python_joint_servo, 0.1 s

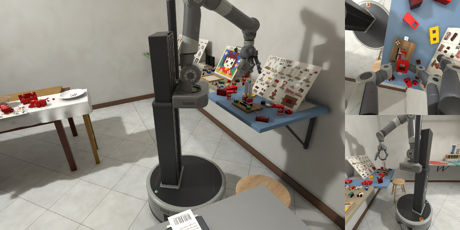R joints -7 -1 22 123 -18 68 -35, 396 190 1007, 0 0 -100, 71 70 0, 27, tips 0 -27 176, 30 96 176, 0 23 178, -30 100 175. Torso joints 685. Base. Camera 209 -1232 1427, -19 87 -45, 98 18 -7
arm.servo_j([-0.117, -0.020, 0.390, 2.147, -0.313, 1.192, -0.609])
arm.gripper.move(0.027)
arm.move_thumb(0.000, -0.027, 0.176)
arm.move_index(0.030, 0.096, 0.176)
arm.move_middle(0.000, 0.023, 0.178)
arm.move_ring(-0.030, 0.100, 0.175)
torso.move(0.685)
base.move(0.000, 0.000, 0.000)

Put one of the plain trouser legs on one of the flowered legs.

arm.servo_j([-0.108, 0.009, 0.381, 2.141, -0.325, 1.165, -0.523])
arm.gripper.move(0.012)
arm.move_thumb(0.000, -0.017, 0.173)
arm.move_middle(0.000, 0.010, 0.174)
arm.move_ring(-0.030, 0.101, 0.174)
